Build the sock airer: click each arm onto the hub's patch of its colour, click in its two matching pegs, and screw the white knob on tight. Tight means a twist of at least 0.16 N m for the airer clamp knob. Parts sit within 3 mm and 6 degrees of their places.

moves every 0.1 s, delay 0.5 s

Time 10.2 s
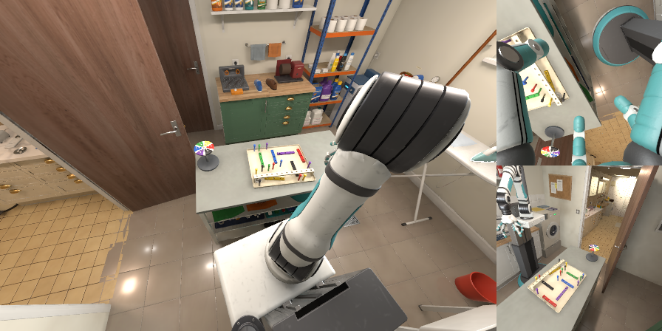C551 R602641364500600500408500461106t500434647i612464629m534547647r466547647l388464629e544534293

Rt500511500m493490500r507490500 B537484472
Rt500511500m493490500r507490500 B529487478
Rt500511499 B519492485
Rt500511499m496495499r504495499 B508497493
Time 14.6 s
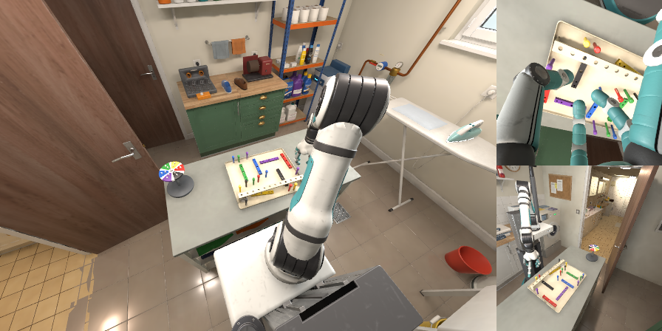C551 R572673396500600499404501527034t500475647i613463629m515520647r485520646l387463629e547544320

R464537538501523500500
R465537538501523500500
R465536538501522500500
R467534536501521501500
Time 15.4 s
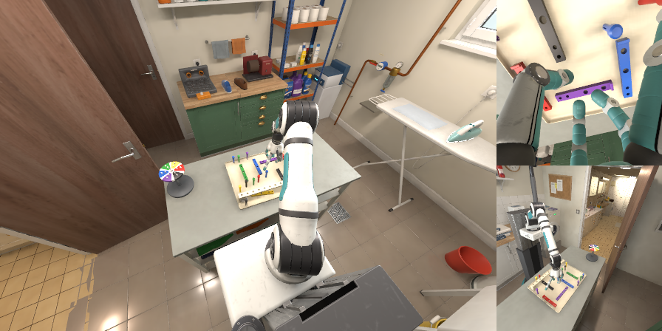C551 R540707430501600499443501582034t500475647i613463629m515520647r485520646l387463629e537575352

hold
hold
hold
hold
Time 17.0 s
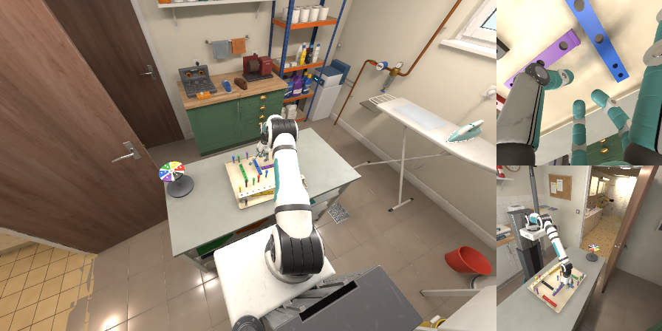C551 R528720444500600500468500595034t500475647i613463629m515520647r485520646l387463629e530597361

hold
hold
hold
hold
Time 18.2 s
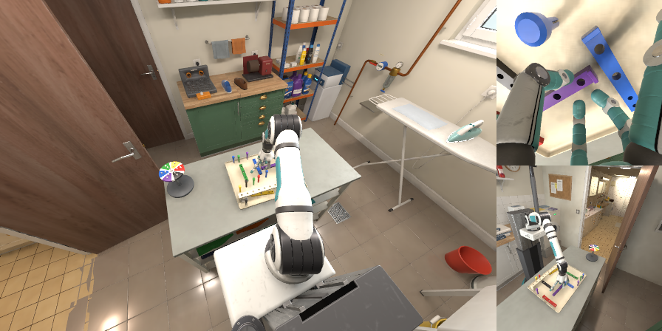C551 R530727432500600500469500595033t500476647i613463629m514520647r485520647l387463629e531591360

Rt500530477i494502505m484478481r515478481l506502505
R500498499t500528479i494502505m486479483r514479483l506502505
R500489499t500530478i494502505m486477482r514477482l506502505
R497478497500499500500t500531475i494502505m486475480r515475480l506502505
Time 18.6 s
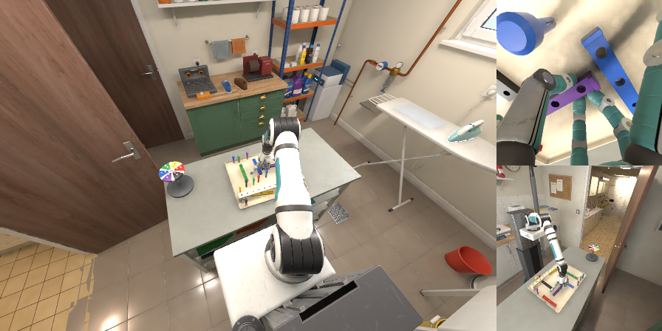C551 R530730432500600500469500595021t500482648i613463629m511515648r489515648l387463629e531594361

R484468491500496500500t500532475i494502505m486474480l506502505
R470464484500493500500i494502504l506502504
R457465478500491500500i494502504r515474479l506502504
R450469474500489500500r514474479
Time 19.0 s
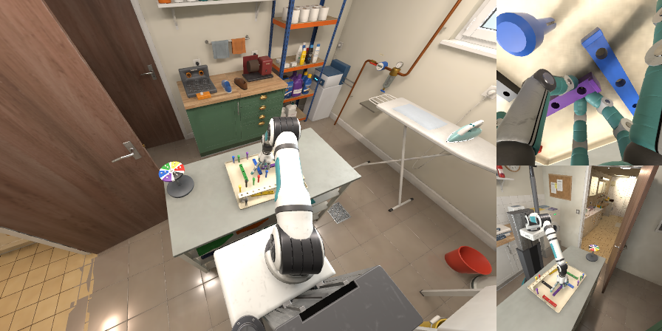C551 R530730432500600500469500595017t500484646i607465634m508515646r491515646l393465634e531594361

R447473472500488500500i495502503l505502503
R447476472499488500500
R447477472499488500500
R446477472500488501500i497501502m487473480l503501502
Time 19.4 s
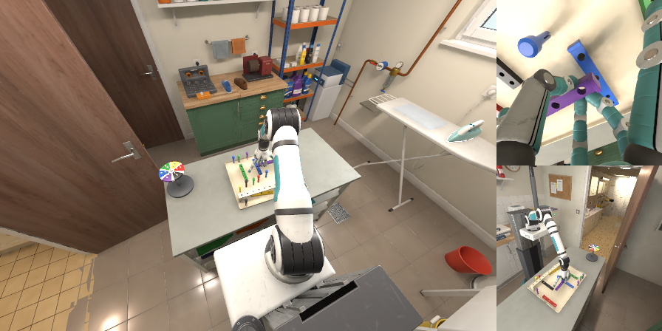C551 R521716428500600500462500593017t500484646i600468640m508515646r492515646l400467640e527583356

R446477472500488501500
R447477472499488500500
R447478472499487500500
R446479472500487501500i500500499r513473480l500500499
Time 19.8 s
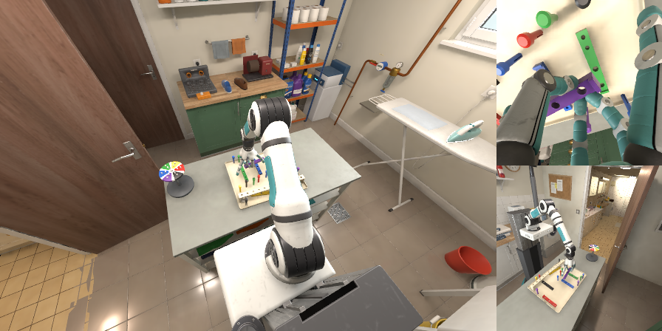C551 R498705416501600500446500584017t500484646i595469643m508515646r492515646l405469643e516570348

R446480472500488501500
R446480472500488500500
R446482472499487500500i497501501m488473480r513473479l503501501
R446483472499487501500
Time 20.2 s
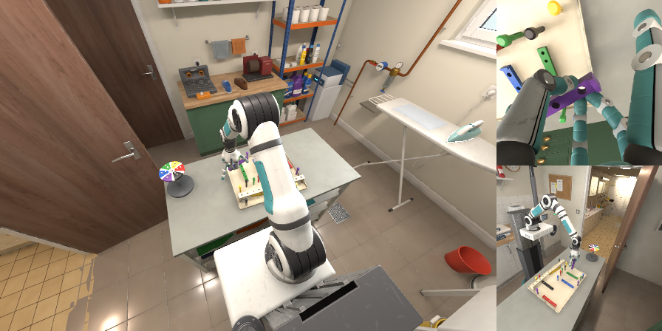C551 R474695404501600500432500573017t500484646i593470644m509514646r492515646l407470644e505562338

R446485471500488501500
R445486471500488501500
R445488471500487501500
R445490471500487500500
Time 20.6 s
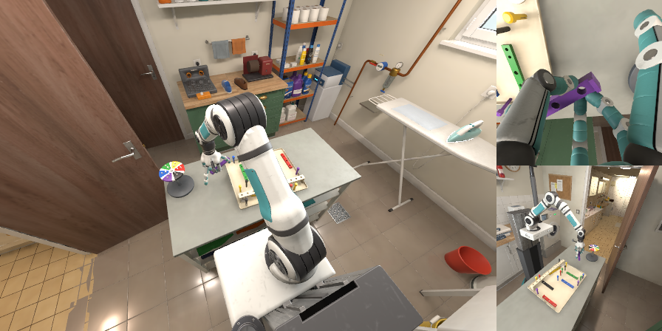C551 R450687392501600500419500559017t500484646i592470643m509514646r492514646l408470643e496558329

R444492471500487500500m488472480r512473480
R444493471499487501500
R448495472499488501500
R454497475500489501500
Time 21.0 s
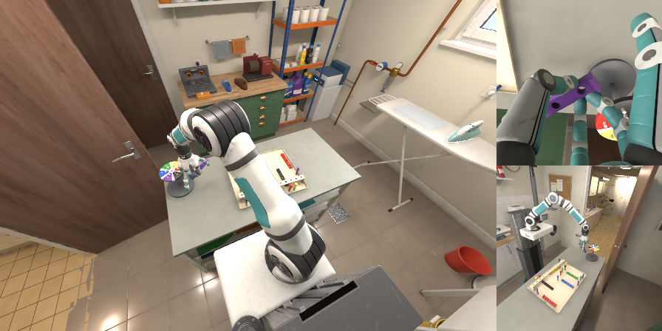C551 R425681380500600500409500542017t500484646i589471645m509514646r492514646l411471645e487559322

R466498482500492501500
R479499488500495501500m489472480r511472480
R491499494
hold
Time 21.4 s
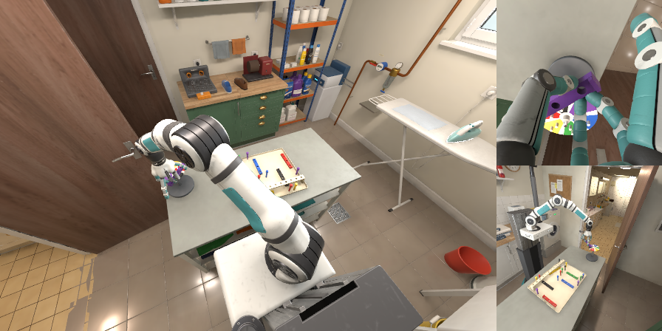C551 R400678367500600500403501523017t500484646i589471645m509514646r492514646l411471645e476565317

hold
hold
hold
hold
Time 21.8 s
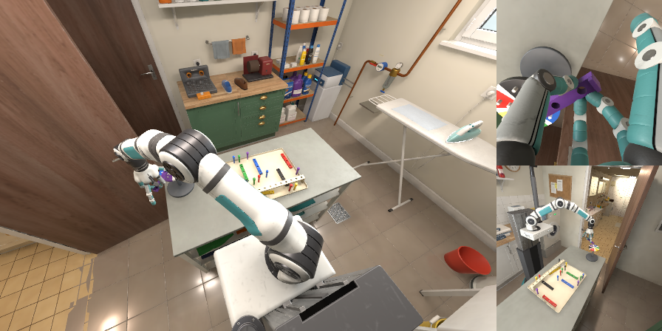C551 R387678360500600500401500513017t500484646i589471645m509514646r491514646l411471645e468572314

hold
R503498500
hold
Rm490472480r510472480
R501499499
R501503499501500500500
R502510498
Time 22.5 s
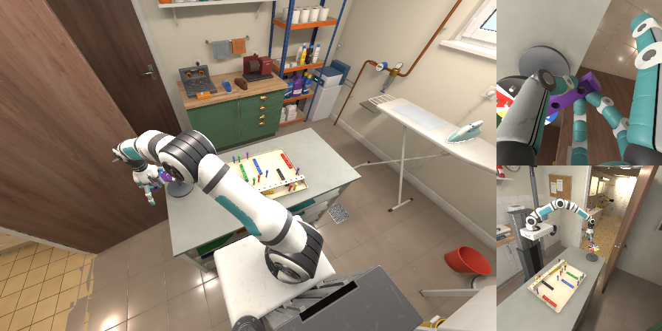C551 R386678360500600500401500513017t500484646i589471645m509514646r491514646l411471645e467573314

R502515498501500500500
R502516499
R501513500
R501509500
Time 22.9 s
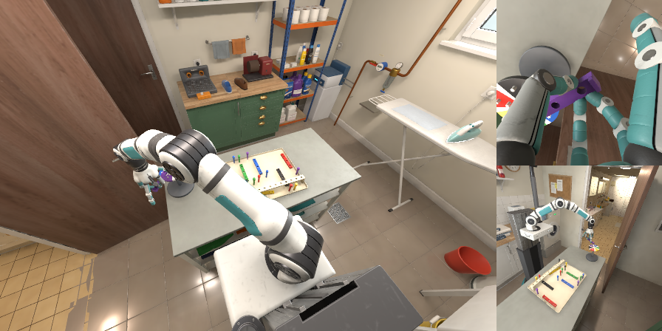C551 R386678360500600500401500513017t500484646i589471645m509514646r491514646l411471645e468572314

R501505499t500532474m491472480r509472480
hold
hold
R502498500
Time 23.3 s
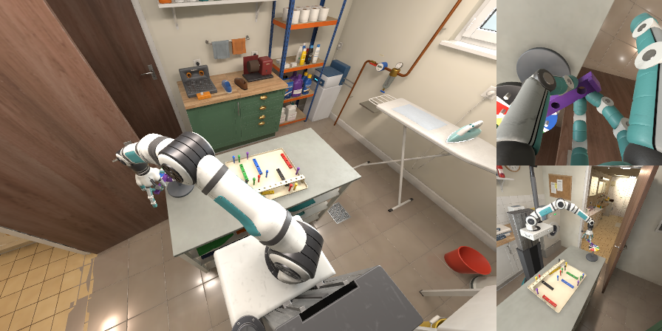C551 R387684360500600501401500513017t500484646i589471645m509514646r491514646l411471645e466575314

hold
Rm492472482r509473481
hold
R501501499
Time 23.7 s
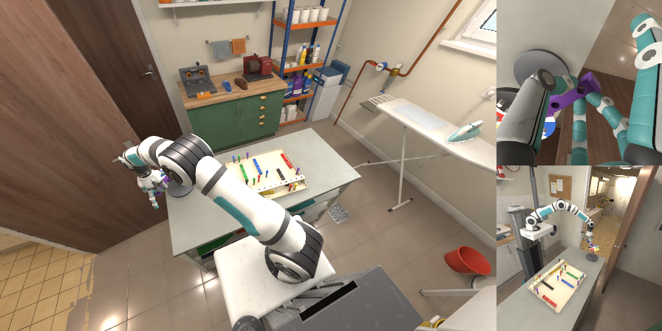C551 R387687360500600501401500513017t500484646i589471645m509514645r491514646l411471645e465576315

R501503499t500526482m490481487r510481487
Rt500510495m498492496r502492496
Rt500499500m501500500r499500500
Rm501500500r499500500
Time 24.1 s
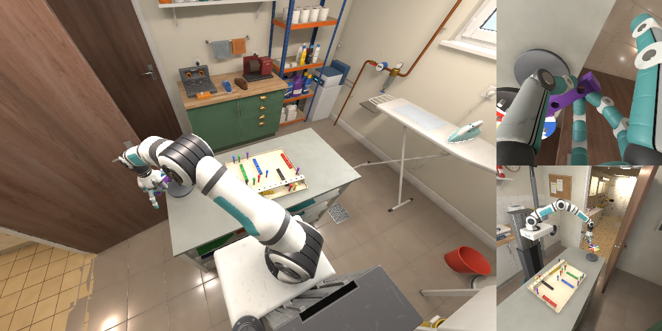C551 R387687360500600501401500513017t500484646i589471645m509513645r491514646l411471645e466576315

Rm501500500r499500500
Rt500500499m501500499r499500499
Rt500498499m502502499r498502499
Rt500495499i508497496m504505499r496505499l492497496
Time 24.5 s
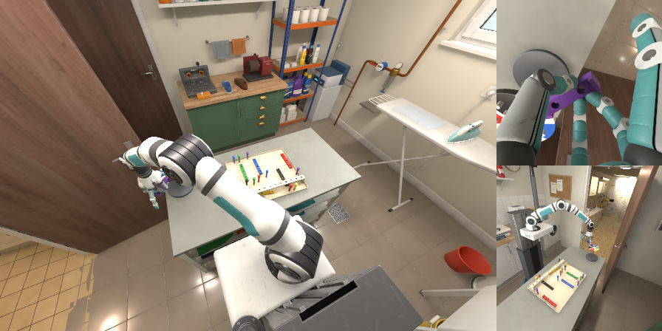C551 R386688360500600501401500513018t500483646i589471645m509514646r491514646l411471645e465577315

Rt500494500i513496493m505506501r495505501l487496493
Ri513496492m503504501l487496492
Rt500498500i513496491l487496491
R502498500i511496491l489496492
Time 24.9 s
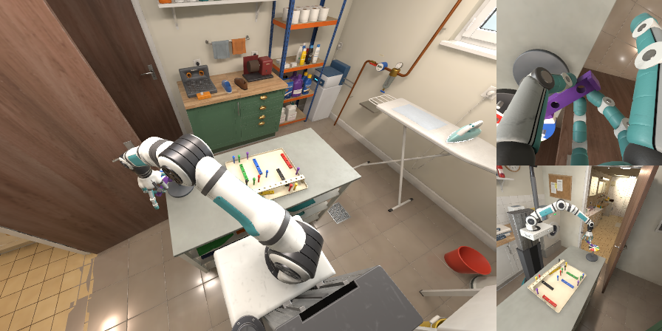C551 R386688360500600501401500513022t500481647i589471645m510515646r490516646l411471645e465577315

R502497499i510497493l491497493
R502497499i506498495l494498495
hold
R501498500
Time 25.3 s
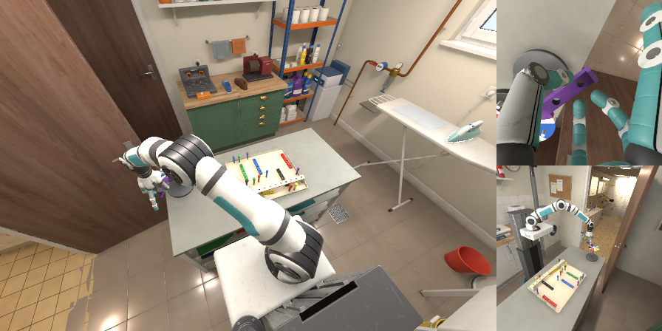C551 R386688360500600501401500513034t500475646i600468639m514520646r486520646l400468639e465577315

hold
hold
hold
R502490499
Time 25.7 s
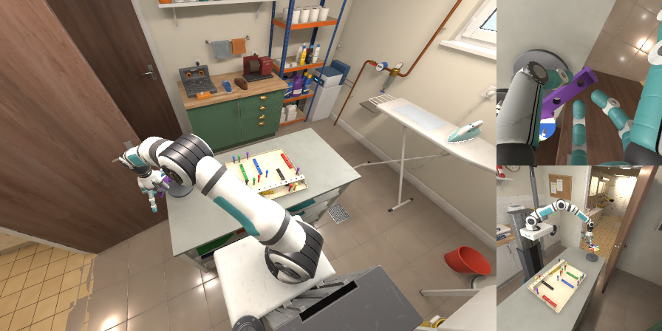C551 R387688360500600501401500513035t500474646i611464630m515521646r485521646l389464631e465576315

R502482500m500499500r501499500
R502486506t500503500m498497500r503496500
R503495512
R504499517t500503500m498497500r503496500
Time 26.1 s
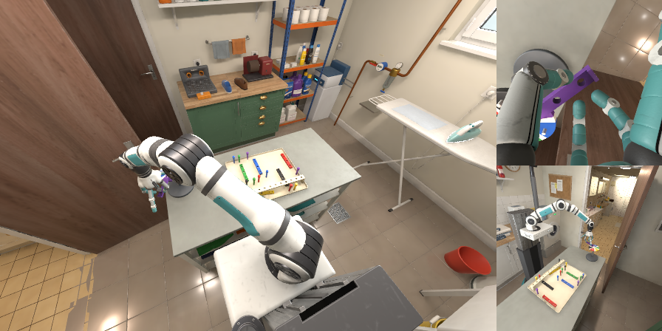C551 R387687360500600501401500513035t500474646i612464630m515521646r485521646l387464629e465576315

R504500519t500503501m498497500r503496500
R504499520t500503501m498497500r503496500
R504499519t500504500m498497500r503496500
R505499519t500505500m497496500r503496500
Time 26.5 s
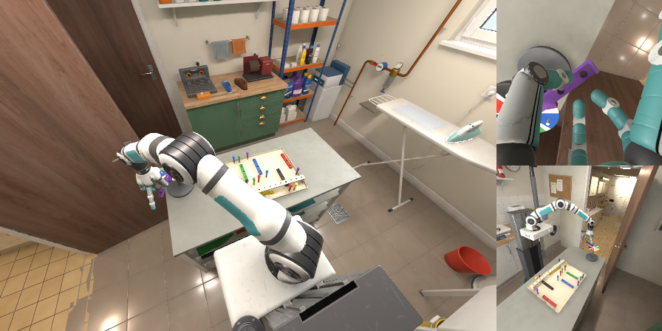C551 R387683362500600501401500513032t500476646i612464630m514519646r486519647l387464629e466575315

R504499520500500500500t500505500r503496500
R504499520t500505500m497496500r503496500
R504499519499500500500t500505500m497496500r503495500
R504499516t500505500m497496500r503495500
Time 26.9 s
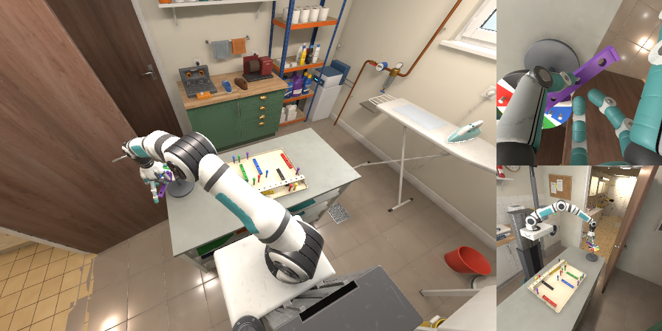C551 R388683370500600501401500513023t500479647i612464630m512516646r490514647l387464629e467578318

R503499513t500505500m497496500r504495500
R503499507t500505500m497496500r505494502
Rt500505500m496495500
Rt500505500m494494501
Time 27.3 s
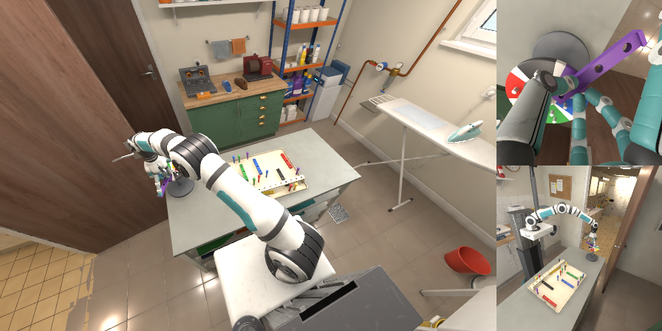C551 R389683379500600500401500513012t500485647i612464630m509512647r493510647l387464629e467583323

R501498499t500504497m494493499r505495497
Rt500516490i497501503m489487489r513485491l502501502
Rt500511493i494502505m491491490r510489493l508502507
R502502499t500504498m495498495r506496497
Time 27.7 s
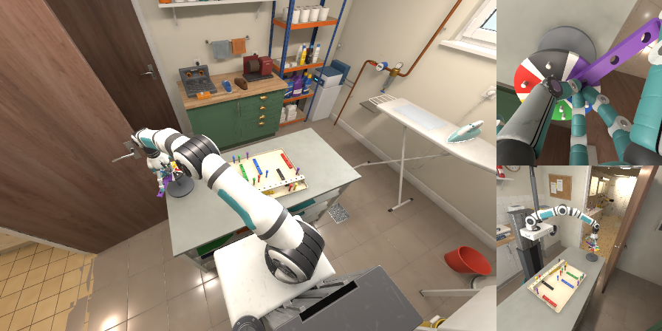C551 R390683384500600500401500513003t500491647i612464630m508508648r495506649l387464629e467586326

R502507499i494502505l507502506
R502511499i494502505m496498497l503501502
R502514499t500503498i494502504r505497497l500501500
R503516498i496501503l499500499
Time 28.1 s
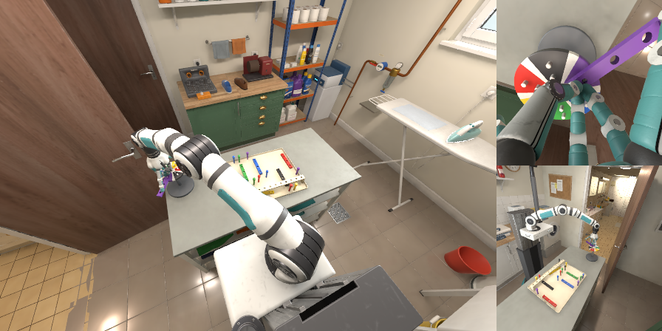C551 R390683384500600500401500513000t500494646i611464631m506504649r495503650l388464630e467586326

Rm495498498r504498498l496499497
Rt500504498r504499499
Rt500503497
Rm496498498r504500499
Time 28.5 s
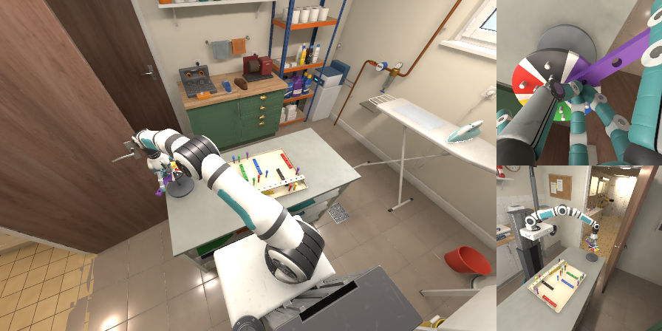C551 R389685385499600501401499513000t500493647i604466637m507505647r495503650l397466637e466587326

R504513498i500500499
R503508498t500503498r503501499
R502503499
R502499499t500503498r503501500
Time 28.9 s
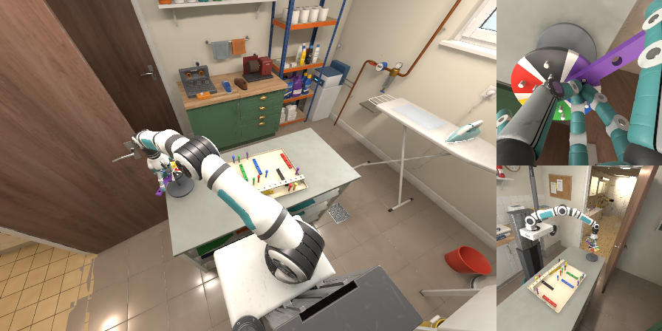C551 R388685385499600501401499513000t500492647i601467639m508504647r496502649l395466636e466588327

R503493500t500502498i502499499m497499498r503503499l499499499
R504484500t500498499i505498497m499502499r500506500l497499497
R515476502500502500500t500494500i507498495m501505499r496511500l496499496
R533474505500505500500t500493501i509497493m502505500r495512500l494498494
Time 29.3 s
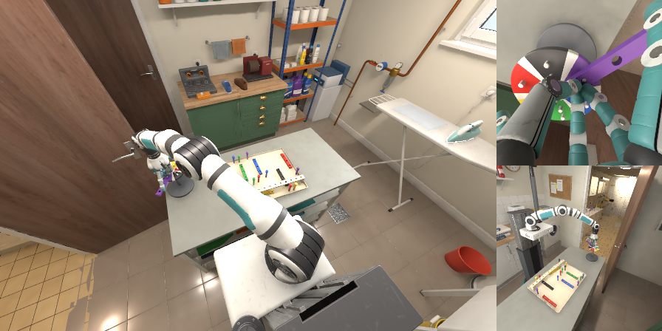C551 R389685385499600501401499513000t500491646i600467638m508504647r496502649l394466635e466588327

R549479509500507500500t500495501i508498494m501505501r497507498l492497493
R558487511500508500500t500499501m500503501r499502498
R562494512500509500500r501499498
R563499512500510500500t500502500l497499497
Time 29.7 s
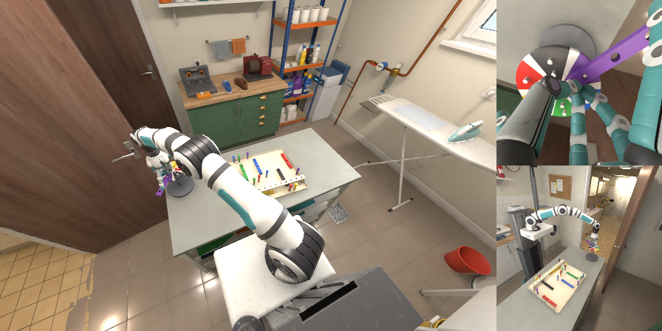C551 R390681385500600500401500513001t500491645i604466636m508505646r495505649l393465635e467586326

R563504512500510500500i501499499r501498500
R562508512500510499500
R561511512500509499500m499500500
R561513512500509500500
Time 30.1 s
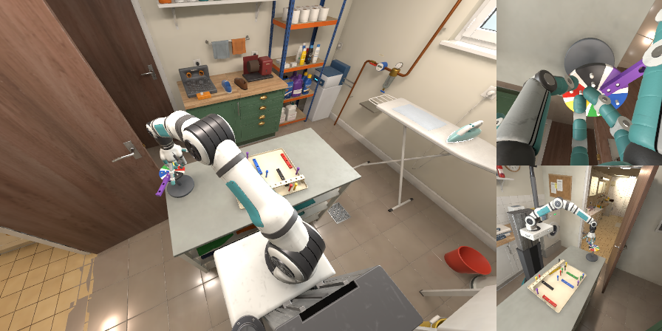C551 R411673389500600500403500524013t500485646i612464630m508510647r492513647l389464631e478570325

R561514511500509500500t500501500r500499499
R561515511500509499500
R560517512500509499500r501498499
R560518512500510500500
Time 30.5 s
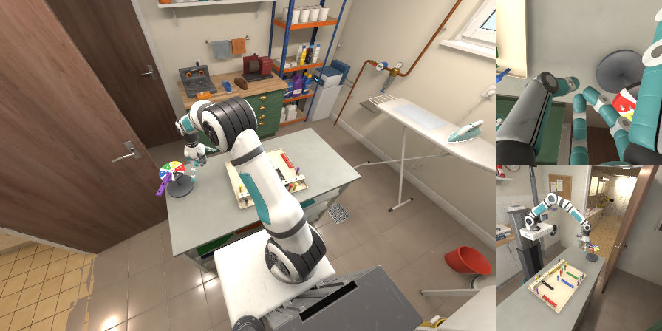C551 R438676395500600500408500538011t500487646i612463630m508510647r492512647l388464630e491560326

R560519511500510500500
R560519511500509499500
R559520511500509499500
R559521511500509499500
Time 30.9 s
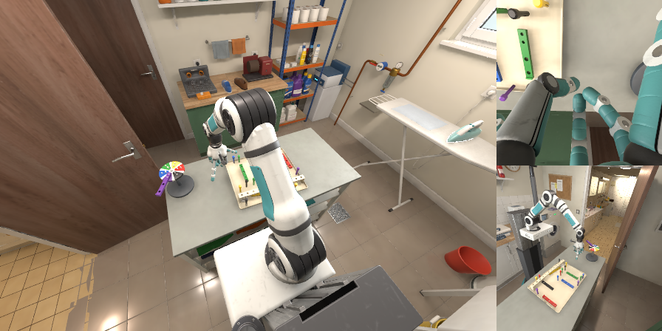C551 R464683400500600500414500551009t500488646i613463629m508510647r492511647l388464630e501556329

R559521511501509500500
R559520512501509500500
R559521511500509499500
R558521512500509499500
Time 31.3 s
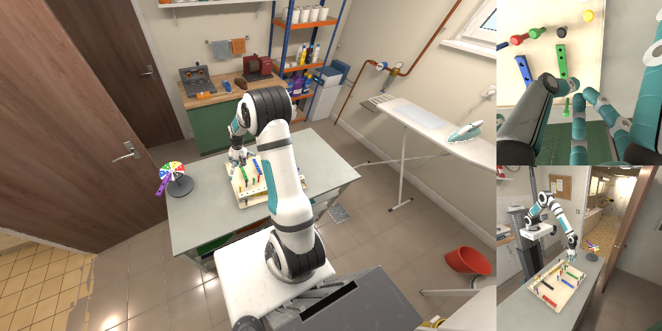C551 R490692405500600500422500563009t500488646i613463629m508510647r493510647l388464630e511557335

R558521511500509500500
R558521511501509500500
R555521510501508499500
R550521509500508499500
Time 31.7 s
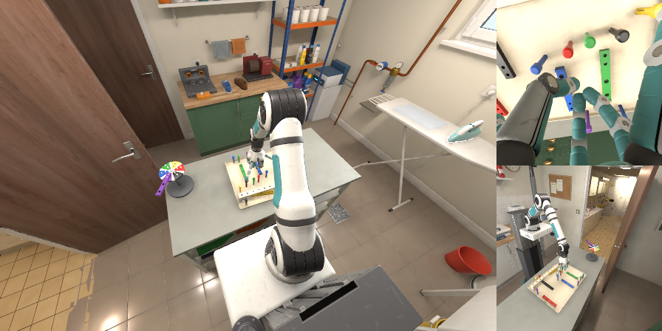C551 R515701410499600500431500573009t500488646i613463629m508510647r493510646l388464630e522561342

R539520507500506499500
R524517504501504499500
R511511502
R504505500
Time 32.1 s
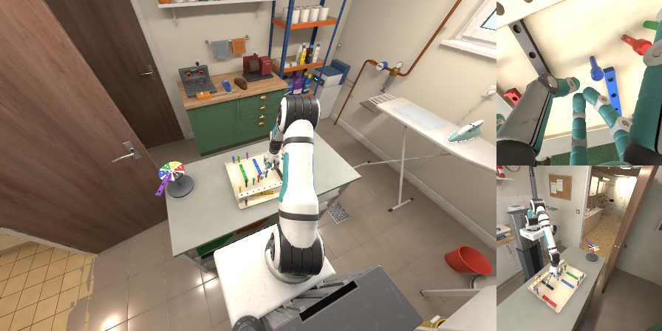C551 R540711415499600500442500581009t500488646i613463629m508510647r493510646l388464630e535569349

R500500499500500500500
hold
hold
hold
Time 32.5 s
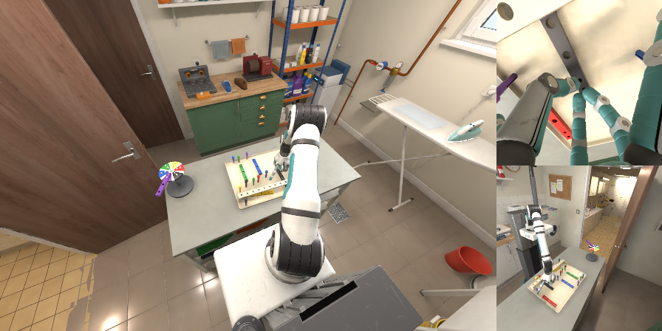C551 R555720418500600500449500586009t500488646i613463629m508510647r493510646l388464630e544578353

hold
R499499499
hold
R499499499
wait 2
R500506499
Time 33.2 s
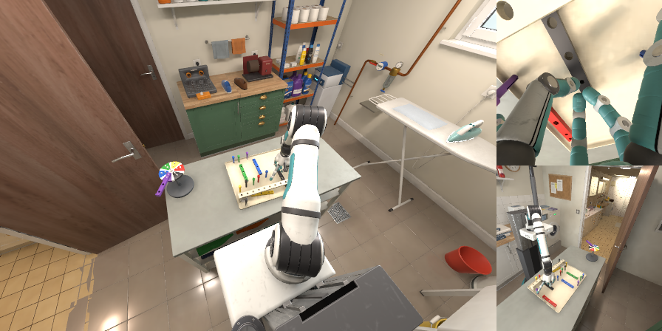C551 R555720418500600500449500586009t500488646i613463629m508510647r493510646l388464630e544579354

R500513498
R500514498
R500511499
R500509499
R500507499
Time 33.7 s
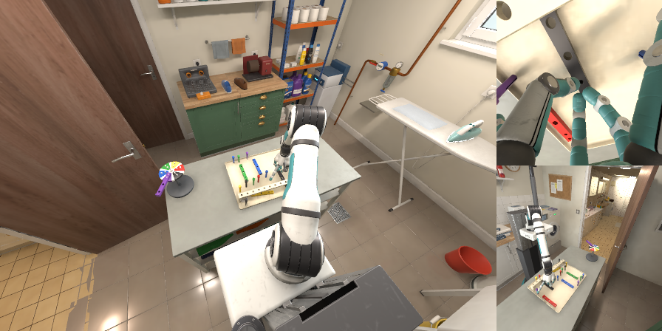C551 R555721418500600500449500586009t500488646i613463629m508510647r493510646l388464630e544579354

hold
R500502500
R499502503
R497502507t500500501r500501501
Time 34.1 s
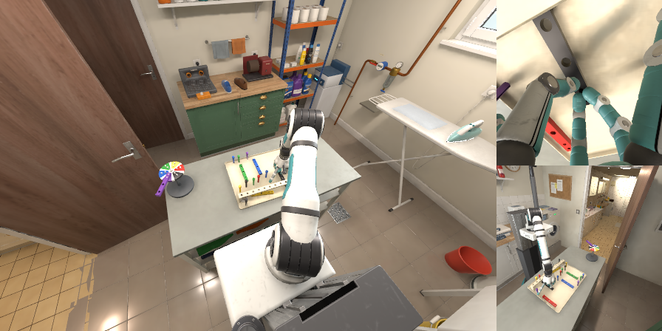C551 R555727418500600500449500586009t500488646i613463629m508510647r493510646l388464630e545583356

R496501510t500500501m499502501
R495501512r500502501
R496502510
R497502508m499502501
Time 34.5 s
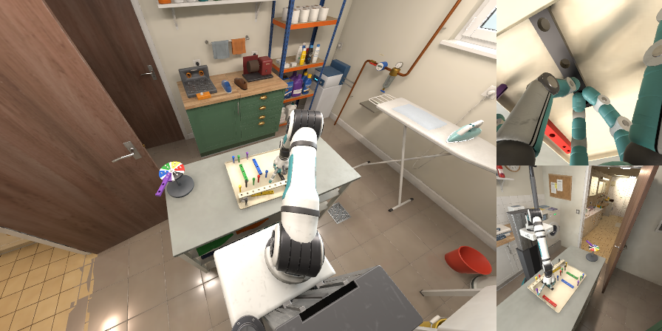C551 R555727419500600500449500586007t500488646i613463629m508509646r493509646l388464630e545585357

Rm500501501
R499502500
Rt500498501
Rm500502500
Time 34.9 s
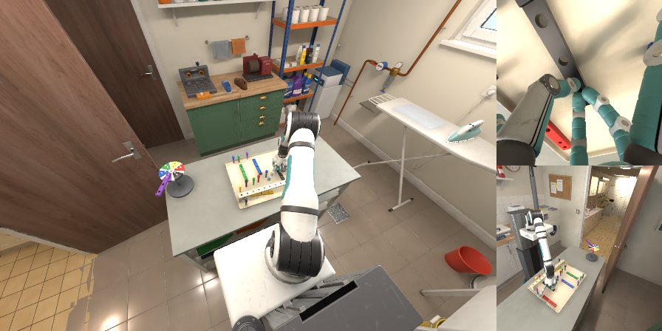C551 R553727424500600500449500586007t500489646i613463629m507509646r493509646l388464630e544587358

Rr500501500
R499499499t500498501
R499496499t500496501m501502500r499502500
R500487499t500492501m503504500r497505500
R500476498501501500500t500491500m505507500r496507500
R500461498500503500500t500491499m506509500r494509500
R500449499500505500500t500493499
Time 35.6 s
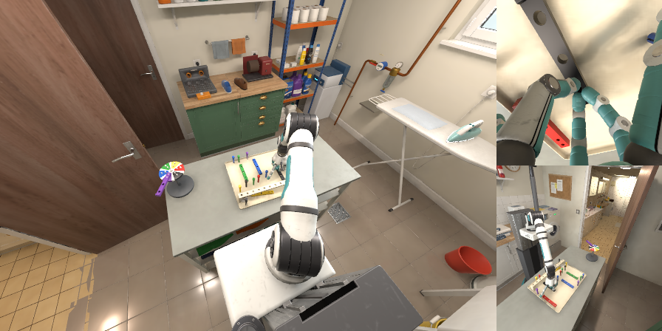C551 R553727425500600500449500586007t500489646i613463629m507509646r493509646l388464630e543589358

R500443500500512500500m503505501r496505501
R500445500500521500500
R500461501500527500500
R500481500499531500500
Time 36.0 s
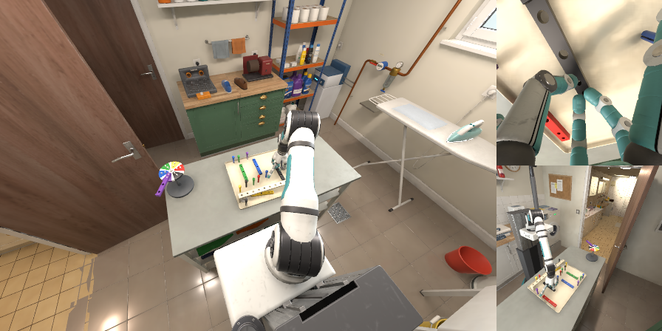C551 R553722425500600500449500586017t500482647i613463629m509513646r491513646l388464630e543584356

R500499501499533500500
R500509501500534500500
R500515501500534500500
R500517501500533500500
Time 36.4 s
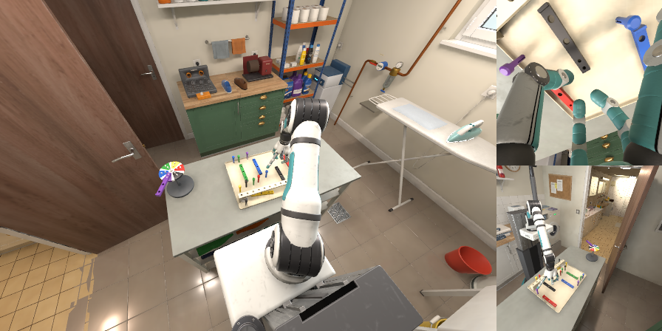C551 R553699426500600501466499594033t500475646i613463629m514520647r486520647l388464630e542570348

R500519500501533500500
R500519500501533500500
R500519500500534500500
R500519501500533500500
